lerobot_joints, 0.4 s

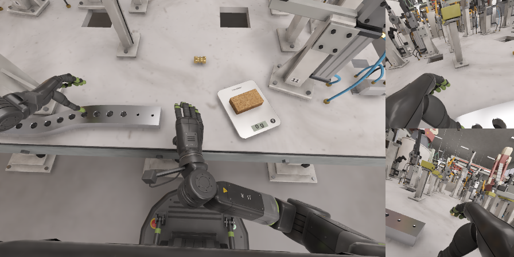R joints 24 13 -72 123 -51 -75 79, 399 67 99, 56 31 -76, 82 -9 57, 96, tips 15 -11 123, 21 105 124, 4 106 125, -13 106 122, -28 103 102. L joints 54 88 -72 104 52 -7 60, 507 414 80, 25 -38 -89, -97 -16 -20, 90, tips 15 6 124, 21 -99 126, 4 -99 125, -13 -100 122, -27 -96 106. Torso joints 137. Camera 178 5 585, 39 2 -92, 4 -100 -1
{"right_j1.pos": 24.0, "right_j2.pos": 13.2, "right_j3.pos": -72.3, "right_j4.pos": 123.1, "right_j5.pos": -50.7, "right_j6.pos": -75.4, "right_j7.pos": 79.4, "right_grip.pos": 100, "right_thumb_x.pos": 14.9, "right_thumb_y.pos": -10.8, "right_thumb_z.pos": 123.4, "right_index_x.pos": 21.1, "right_index_y.pos": 104.6, "right_index_z.pos": 124.3, "right_middle_x.pos": 3.9, "right_middle_y.pos": 105.5, "right_middle_z.pos": 125.3, "right_ring_x.pos": -12.5, "right_ring_y.pos": 105.6, "right_ring_z.pos": 121.7, "right_little_x.pos": -28.1, "right_little_y.pos": 103.3, "right_little_z.pos": 102.3, "left_j1.pos": 54.4, "left_j2.pos": 87.7, "left_j3.pos": -72.1, "left_j4.pos": 104.2, "left_j5.pos": 52.4, "left_j6.pos": -7.3, "left_j7.pos": 59.7, "left_grip.pos": 94, "left_thumb_x.pos": 15.0, "left_thumb_y.pos": 6.0, "left_thumb_z.pos": 124.4, "left_index_x.pos": 20.6, "left_index_y.pos": -99.3, "left_index_z.pos": 125.5, "left_middle_x.pos": 3.7, "left_middle_y.pos": -99.2, "left_middle_z.pos": 125.3, "left_ring_x.pos": -13.0, "left_ring_y.pos": -100.1, "left_ring_z.pos": 121.6, "left_little_x.pos": -27.3, "left_little_y.pos": -96.4, "left_little_z.pos": 106.3, "t1.pos": 137.3}

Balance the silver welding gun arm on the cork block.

{"right_j1.pos": 24.8, "right_j2.pos": -1.8, "right_j3.pos": -79.7, "right_j4.pos": 109.4, "right_j5.pos": -56.0, "right_j6.pos": -80.9, "right_j7.pos": 82.2, "right_grip.pos": 100, "right_thumb_x.pos": 14.8, "right_thumb_y.pos": -10.8, "right_thumb_z.pos": 123.5, "right_index_x.pos": 21.1, "right_index_y.pos": 104.6, "right_index_z.pos": 124.2, "right_middle_x.pos": 3.9, "right_middle_y.pos": 105.3, "right_middle_z.pos": 125.3, "right_ring_x.pos": -12.6, "right_ring_y.pos": 105.7, "right_ring_z.pos": 121.6, "right_little_x.pos": -28.1, "right_little_y.pos": 103.4, "right_little_z.pos": 102.2, "left_j1.pos": 57.4, "left_j2.pos": 88.1, "left_j3.pos": -75.1, "left_j4.pos": 102.0, "left_j5.pos": 71.1, "left_j6.pos": -6.2, "left_j7.pos": 40.4, "left_grip.pos": 94, "left_thumb_x.pos": 15.0, "left_thumb_y.pos": 6.0, "left_thumb_z.pos": 124.4, "left_index_x.pos": 20.5, "left_index_y.pos": -99.2, "left_index_z.pos": 125.5, "left_middle_x.pos": 3.7, "left_middle_y.pos": -99.4, "left_middle_z.pos": 125.3, "left_ring_x.pos": -13.0, "left_ring_y.pos": -100.3, "left_ring_z.pos": 121.5, "left_little_x.pos": -27.9, "left_little_y.pos": -99.8, "left_little_z.pos": 104.4, "t1.pos": 137.7}
